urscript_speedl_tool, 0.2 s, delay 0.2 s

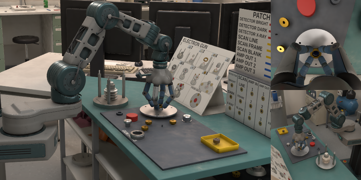R 108 574 1699, 0 100 0, 33 0 94, 32, tips 0 -26 156, 25 0 156, 0 25 156, -25 0 156. Base. Camera 625, 0 29 96, 100 -2 0

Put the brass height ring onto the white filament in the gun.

speedl(in_tool([0.080, 0.024, -0.144, 0.00, 0.00, 0.00]), a=5)
rq_move(229)
set_thumb([0.000, 0.000, 0.000])
set_index([0.000, 0.000, 0.000])
set_middle([0.000, 0.000, 0.000])
set_ring([0.000, 0.000, 0.000])
set_base([0.000, 0.000, 0.00])
